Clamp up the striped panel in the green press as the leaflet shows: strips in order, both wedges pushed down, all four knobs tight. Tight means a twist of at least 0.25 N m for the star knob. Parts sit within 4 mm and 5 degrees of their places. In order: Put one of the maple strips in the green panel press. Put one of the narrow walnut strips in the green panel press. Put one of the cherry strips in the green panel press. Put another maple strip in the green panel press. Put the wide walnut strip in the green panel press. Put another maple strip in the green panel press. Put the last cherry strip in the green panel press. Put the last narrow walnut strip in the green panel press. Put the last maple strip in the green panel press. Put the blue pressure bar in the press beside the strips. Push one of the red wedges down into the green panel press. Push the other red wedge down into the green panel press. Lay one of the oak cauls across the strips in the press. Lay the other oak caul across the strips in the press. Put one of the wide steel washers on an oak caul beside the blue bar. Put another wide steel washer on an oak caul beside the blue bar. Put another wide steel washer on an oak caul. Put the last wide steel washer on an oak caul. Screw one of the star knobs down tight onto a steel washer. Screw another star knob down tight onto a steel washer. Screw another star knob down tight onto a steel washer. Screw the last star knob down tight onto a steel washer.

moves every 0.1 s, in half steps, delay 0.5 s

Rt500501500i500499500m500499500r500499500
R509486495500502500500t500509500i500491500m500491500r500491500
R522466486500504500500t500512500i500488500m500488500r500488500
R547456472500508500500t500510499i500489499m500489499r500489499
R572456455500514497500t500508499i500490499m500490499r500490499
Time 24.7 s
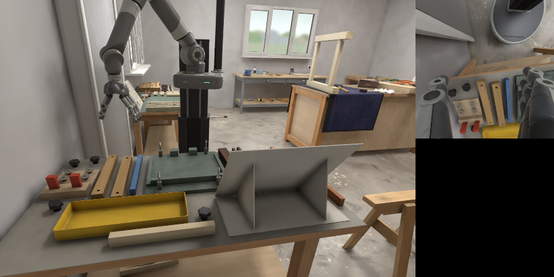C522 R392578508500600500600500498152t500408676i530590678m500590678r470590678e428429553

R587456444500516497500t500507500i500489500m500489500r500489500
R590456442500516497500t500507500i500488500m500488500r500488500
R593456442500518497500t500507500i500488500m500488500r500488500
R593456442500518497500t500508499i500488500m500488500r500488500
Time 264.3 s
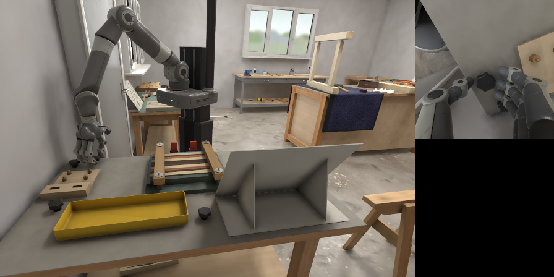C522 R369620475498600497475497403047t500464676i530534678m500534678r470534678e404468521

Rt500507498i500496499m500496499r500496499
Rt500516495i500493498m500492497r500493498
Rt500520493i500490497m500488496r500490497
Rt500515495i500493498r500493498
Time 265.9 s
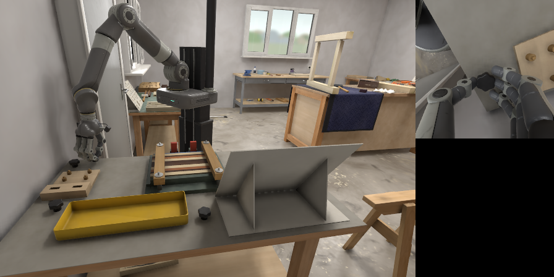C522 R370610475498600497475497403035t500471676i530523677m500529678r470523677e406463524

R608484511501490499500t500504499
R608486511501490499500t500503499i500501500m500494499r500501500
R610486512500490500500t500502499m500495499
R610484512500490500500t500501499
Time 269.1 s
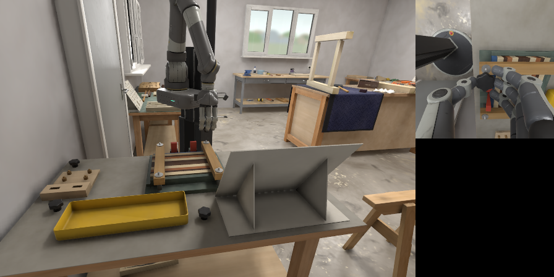C522 R502584500499600497516497401034t500471676i530523677m500529679r470523678e466436549

R500502500t500507498i500498499m500493498r500498499
R500522497t500506498m500494498
R499544493499498501500t500504499i500500499r500499500
R499550493t500503500i500501501m500494499r500501501
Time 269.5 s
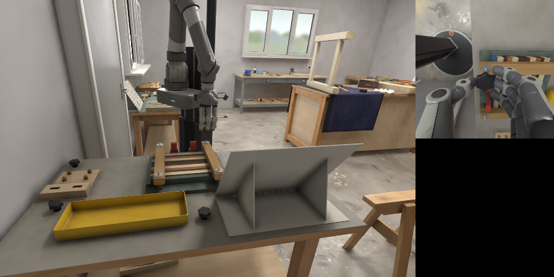C522 R502584500499600497516497401035t500470676i530524678m500528679r470524678e466436549

R500540494i500501501
R499526499t500503499
R499514501t500502499m500495498
R500510500i500501500r500501500
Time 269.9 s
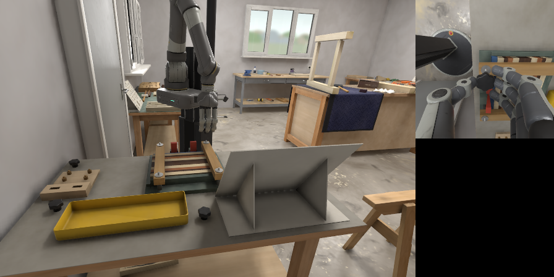C522 R502590500499600496516497401034t500472676i530522677m500529679r470523677e468438544

R500508500500506500500m500496499
R500506500500542500500
R500502500499582499500t500504499m500495499
R501500501499600499500t500504499i500499500m500494499r500499500
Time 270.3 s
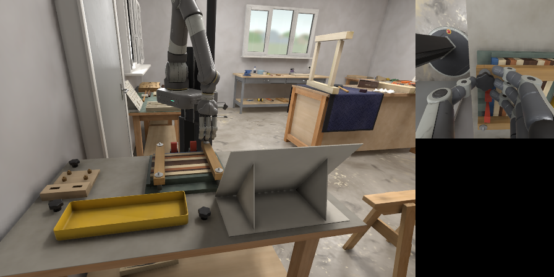C522 R502596499498600496517497401035t500471676i530524678m500528679r470524678e471441538

R503500500500600500500t500505499
R503500500500564500500
R500500500499522501500t500504499
Rt500503500m500495499
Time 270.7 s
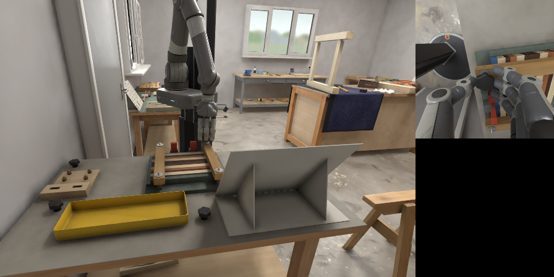C522 R502597499498600497474496403035t500471676i530524678m500528679r470524678e474441538

R500500500t500502500i500501500r500501500
Rm500496499
R500498500497500503500t500501500i500501500m500499500r500501500
R502498496493498504500t500500499m500501500
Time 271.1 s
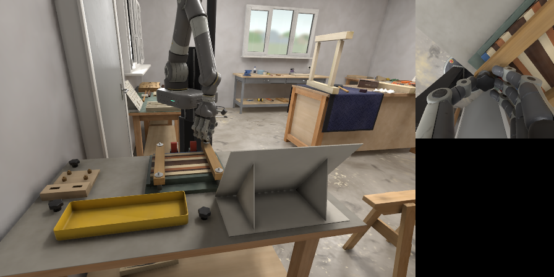C522 R502597499496600498439496421034t500471676i530524678m500529679r470524678e478442540

R513498475491492505500t500498500i500502500m500502500r500502500
R523496453491486505500t500497500i500503500m500504500r500503500
R509496438490482504500t500498500i500504500m500505500r500504500
R484496434490480504500t500495499i500509500m500506499r500509500
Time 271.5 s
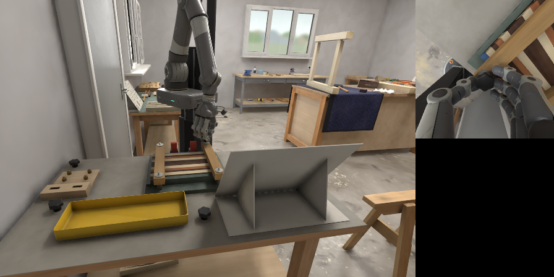C522 R502597499495600496439494421035t500470677i530524678m500529679r470524678e479441540

R461498447493480504500t500495499i500508500m500504499r500508500
R447500467496482501500i500506500m500502499r500506500
R442500498499480501500t500498499
R449500527500480500500
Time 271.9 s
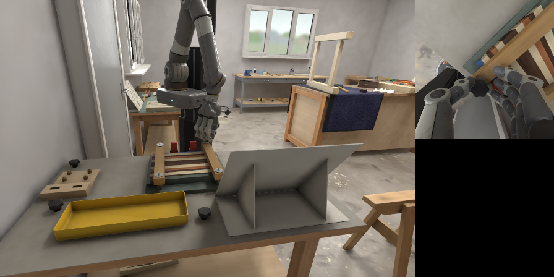C522 R505597490493599490447487416044t500465677i530527678m500532679r470527678e482443540

R470502551500480500500
R494502562500480500500
R522502561501480501500t500494501
R544502552499480501500t500493501
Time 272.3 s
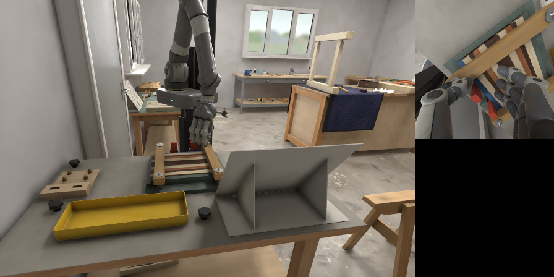C522 R494596483494599485462484409049t500463675i530535678m500536678r470535678e478442537

R559502530500480500500t500494501
R565502504500482500500t500496501
R555500475500482500500
R539500457503482500500t500503500
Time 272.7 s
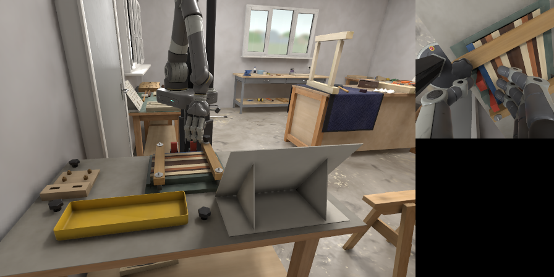C522 R494596495496599484476484404050t500463675i530535678m500536678r470535678e475440543

R519500443501482499500t500504500
R497502436499480499500t500507500
R473500449500480500500
R452500467500482500500t500507499
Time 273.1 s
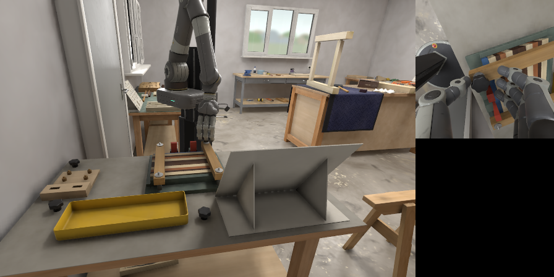C522 R506596495498599483488483402055t500457676i530535678m500536678r470535678e480441543

R445502498499480499500
R449502524500480500500
R465500548500480500500t500498500
R484500563500480500500t500496501
